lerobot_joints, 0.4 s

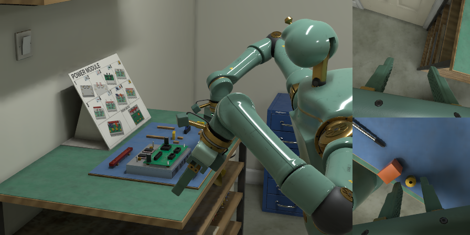R joints 0 115 9 132 -101 79 -11, 406 -352 39, 0 0 -100, 57 -82 0, 31. L joints 79 76 -31 126 -132 111 -4, 515 346 184, 53 -11 -84, -21 -98 0, 60. Torso joints 162. Camera 491 1568 702, 3 -96 -29, -100 -3 1
{"right_j1.pos": -0.4, "right_j2.pos": 114.5, "right_j3.pos": 9.1, "right_j4.pos": 132.1, "right_j5.pos": -101.3, "right_j6.pos": 79.0, "right_j7.pos": -11.2, "right_grip.pos": 29, "left_j1.pos": 78.7, "left_j2.pos": 76.3, "left_j3.pos": -31.4, "left_j4.pos": 125.8, "left_j5.pos": -132.1, "left_j6.pos": 110.7, "left_j7.pos": -4.0, "left_grip.pos": 54, "t1.pos": 161.5}

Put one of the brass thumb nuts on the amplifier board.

{"right_j1.pos": -3.7, "right_j2.pos": 114.0, "right_j3.pos": 9.0, "right_j4.pos": 132.2, "right_j5.pos": -103.5, "right_j6.pos": 76.5, "right_j7.pos": -9.0, "right_grip.pos": 29, "left_j1.pos": 78.7, "left_j2.pos": 76.3, "left_j3.pos": -31.4, "left_j4.pos": 125.8, "left_j5.pos": -132.1, "left_j6.pos": 110.7, "left_j7.pos": -4.0, "left_grip.pos": 54, "t1.pos": 161.6}
